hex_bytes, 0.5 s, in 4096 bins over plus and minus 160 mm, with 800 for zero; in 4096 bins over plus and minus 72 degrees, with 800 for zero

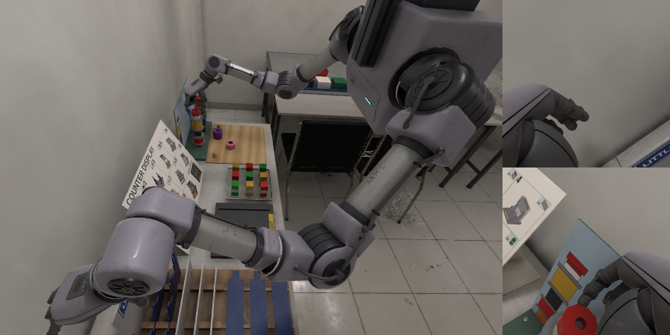R -212 598 1014, 0 99 -13, -91 -5 -40, 31, tips 14 15 124, 23 77 126, 5 44 65, -12 41 58, -27 39 53. L -221 487 166, 0 100 2, 100 0 1, 96, tips 15 12 123, 26 -105 124, 5 -106 125, -16 -106 122, -40 -102 103. Base. Camera 1633, 5 68 74, 100 -7 0

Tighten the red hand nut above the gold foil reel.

7F87E48117788F89DF8047FA7AC80180A8578038007FE8418057FC83D8057EE836800800800800800800000800800800800800800800800800800800800800800800800800800
